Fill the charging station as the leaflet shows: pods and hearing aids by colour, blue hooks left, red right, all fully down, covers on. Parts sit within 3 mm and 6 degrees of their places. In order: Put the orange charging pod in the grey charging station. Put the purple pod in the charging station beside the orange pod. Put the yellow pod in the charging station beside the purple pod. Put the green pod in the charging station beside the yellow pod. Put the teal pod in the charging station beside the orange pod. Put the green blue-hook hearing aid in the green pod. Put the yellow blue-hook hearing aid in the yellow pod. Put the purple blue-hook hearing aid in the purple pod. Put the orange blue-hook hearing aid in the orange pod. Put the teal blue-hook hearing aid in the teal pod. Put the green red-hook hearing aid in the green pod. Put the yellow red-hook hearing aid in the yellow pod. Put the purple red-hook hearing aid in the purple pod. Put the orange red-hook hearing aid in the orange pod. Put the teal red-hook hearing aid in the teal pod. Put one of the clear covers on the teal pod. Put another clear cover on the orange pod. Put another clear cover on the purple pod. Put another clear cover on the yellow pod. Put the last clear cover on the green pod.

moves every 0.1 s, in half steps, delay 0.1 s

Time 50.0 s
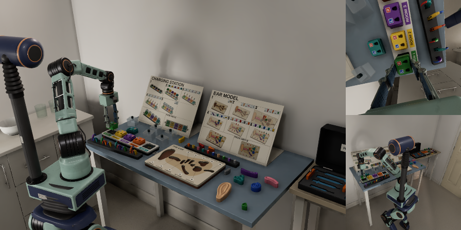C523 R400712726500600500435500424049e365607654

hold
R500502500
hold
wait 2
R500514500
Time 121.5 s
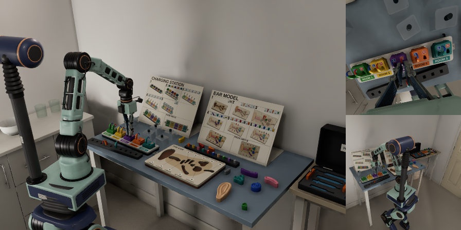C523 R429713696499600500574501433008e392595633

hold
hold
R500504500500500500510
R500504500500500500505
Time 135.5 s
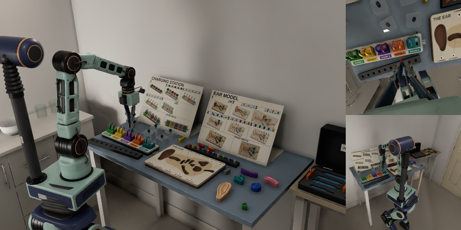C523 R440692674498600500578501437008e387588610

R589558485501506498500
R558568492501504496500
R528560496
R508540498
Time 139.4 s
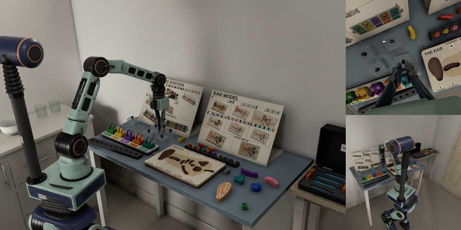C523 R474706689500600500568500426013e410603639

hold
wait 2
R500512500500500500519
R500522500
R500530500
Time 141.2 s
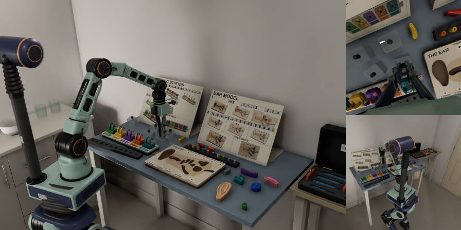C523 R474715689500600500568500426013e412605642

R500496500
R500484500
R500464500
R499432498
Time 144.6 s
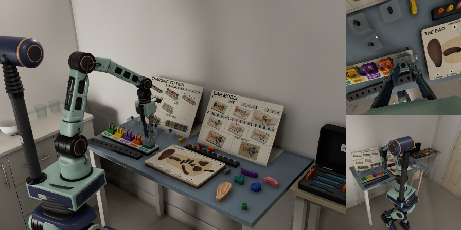C523 R457707675500600501575500434031e399593625

hold
R501494502
R504478505
R524470524
R553472555500498500500
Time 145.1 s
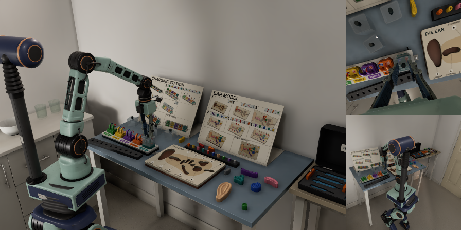C523 R457705676500600500575500434032e399593625

R578484584498494501500
R590494595498494501500
R587506594500494500500
R578520584502494499500
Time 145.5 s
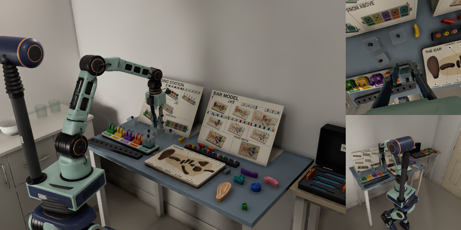C523 R474700694499600499577500436032e413606642

R559530562
R536536540
R518530518
R506518507501498498500
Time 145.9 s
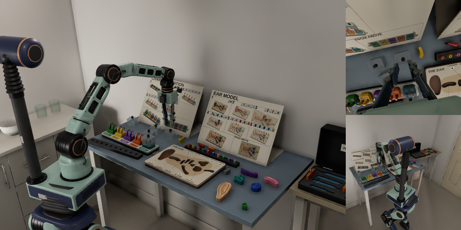C523 R485706706499600499578500438032e421616650

R501508502
hold
hold
hold
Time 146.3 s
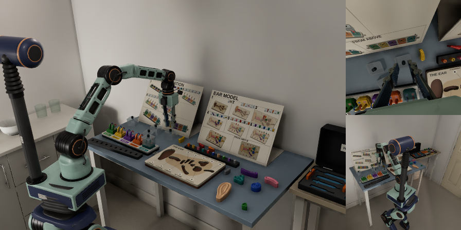C523 R486708706500600500579500438032e422616651

hold
hold
R501516498
R501530498
R500532500
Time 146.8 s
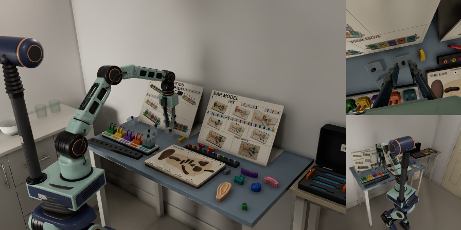C523 R486711706500600500579500438032e422617651

R501522502
R500510500
hold
R500500500
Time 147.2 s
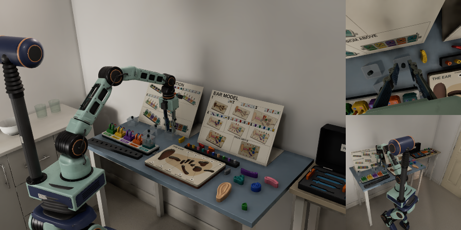C523 R486715706500600500579500438032e423618652

hold
R500500500500500500468
hold
hold
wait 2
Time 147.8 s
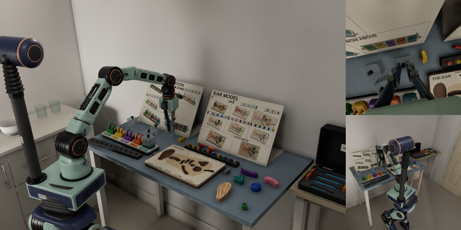C523 R486715706500600500579500438014e422618652

hold
R500498500
R500486500
R500468500
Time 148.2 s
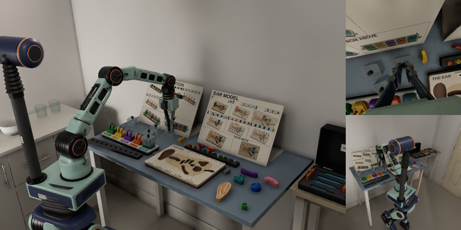C523 R486715706500600500579500438013e422618652

R499436498
R495412497
R469406486501502502500
R437418474501504502500
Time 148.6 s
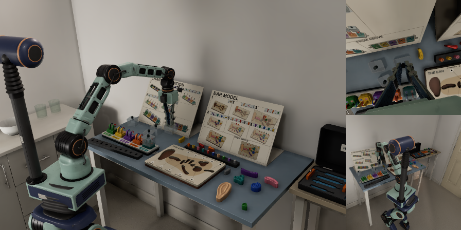C523 R485702706500600500579500438013e421614649

R408448464500504500500
R392480456498504501500
R386498451498506501500
R389500453499506502500
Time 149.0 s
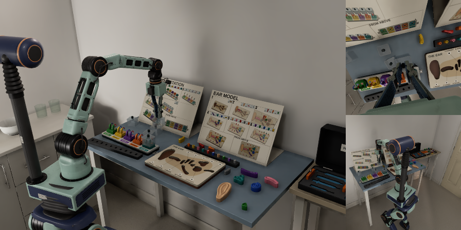C523 R467690699501600501577500436013e406600638

R403506459499504502500
R423512470499504502500
R448518479
R469518488
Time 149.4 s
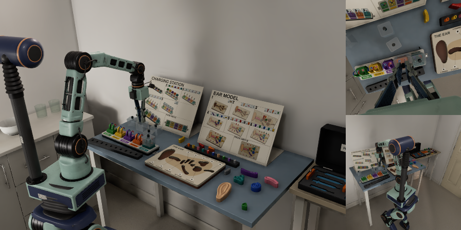C523 R447691690501600501574500433013e394592625

R486514496
R496508499
hold
hold
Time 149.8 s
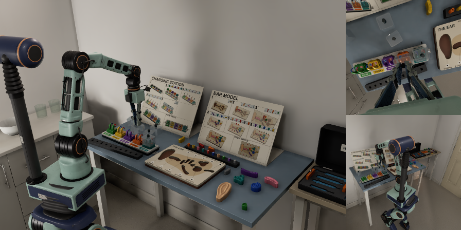C523 R442695688500600500574500433013e393592623

hold
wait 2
R502512499
R502524499
R500536500499500498500
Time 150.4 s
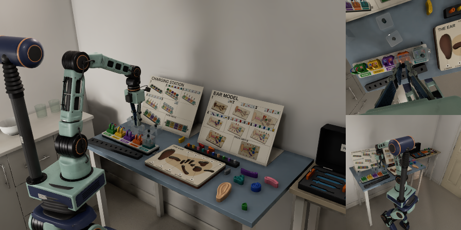C523 R443695688500600500574500433013e393592624

R500542500
R500538500
R500528500
R499518498
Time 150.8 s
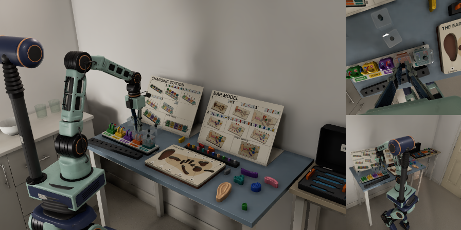C523 R443704688500600500574500433013e394593627

R500512500
R500506500
hold
hold
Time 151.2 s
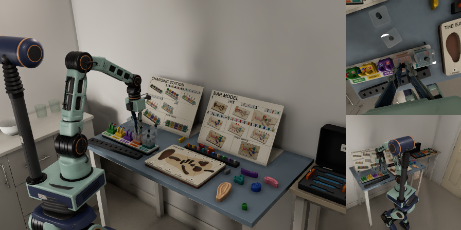C523 R443706688501600500574500433013e395593628

R500504500500500500519
hold
hold
hold
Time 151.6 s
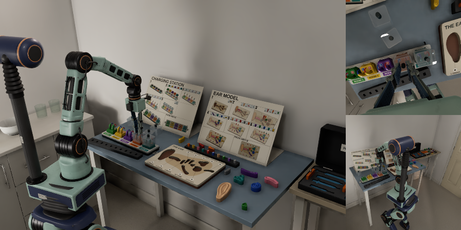C523 R443706688500600500574500433025e395593628

hold
hold
R500494500
R500478500
R512468521500492500500
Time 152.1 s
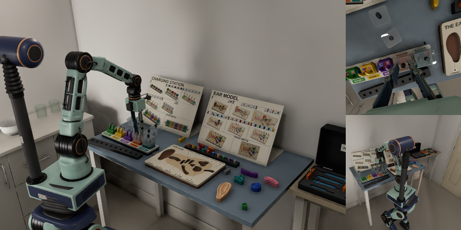C523 R443706688500600500574500433032e395593627

R535472557500478500500
R550492579499470502500e532534570
R551512585501468502500
R540528568502474499500
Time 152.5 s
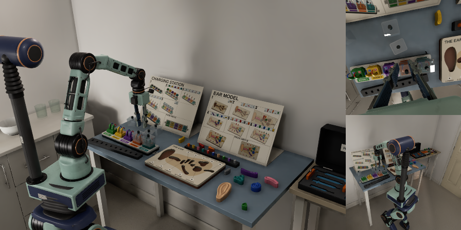C523 R449701698500600500583500444032e399597635

R523536537501486498500
R510530514501494498500
R503518503
R500510500
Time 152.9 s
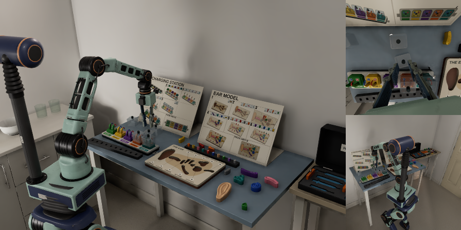C523 R455707708500600500589500455032e404603644

hold
hold
hold
hold
hold
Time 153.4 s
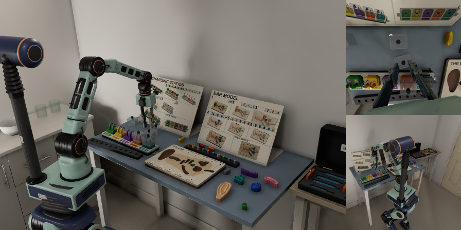C523 R455709708500600500589500455032e404604645

R500516500
R500530500
R500530500
R500522500
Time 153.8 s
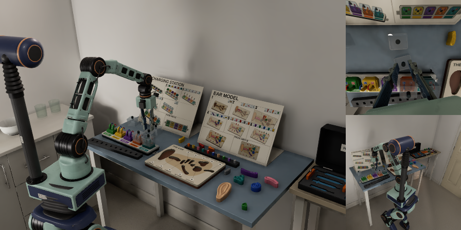C523 R455713708500600500589500455032e405605646

hold
hold
R500500500
hold
R500500500500500500468
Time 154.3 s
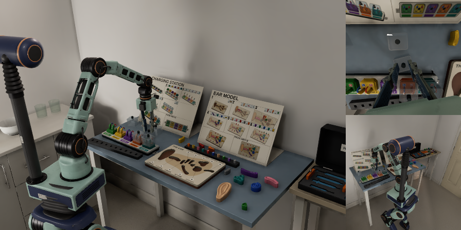C523 R455715708500600500589500455032e406605646

hold
hold
hold
hold
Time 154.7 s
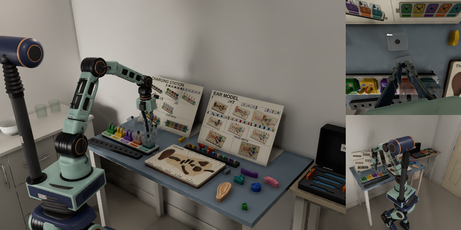C523 R455715708500600500589500455013e406605646

hold
R500498500
R500482500
R500460500
R498426501500502500500
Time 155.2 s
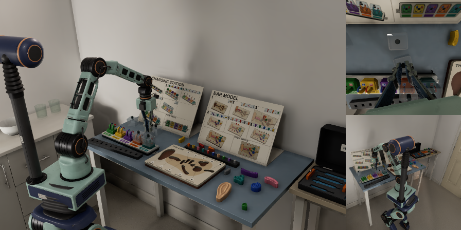C523 R455713708500600500589500455013e405605646

R489400497500504500500
R452402487498512501500
R414428475499524502500
R399466473498528501500
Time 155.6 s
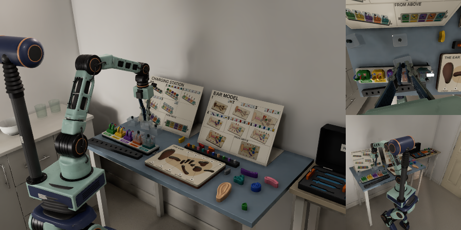C523 R451695707500600500587500451013e400599639

R403496474498526501500
R430518481499520502500
R457522487499512502500
R482518495501506502500
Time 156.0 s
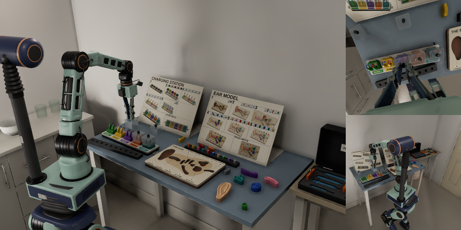C523 R431692701501600500576500435013e390593629

R493512498
hold
hold
hold
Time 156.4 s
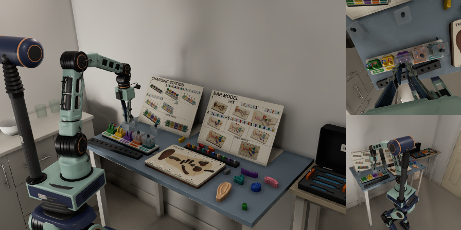C523 R428694700500600500575500433013e390592628

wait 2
R500512500
R500524500
R500538500
R500544500
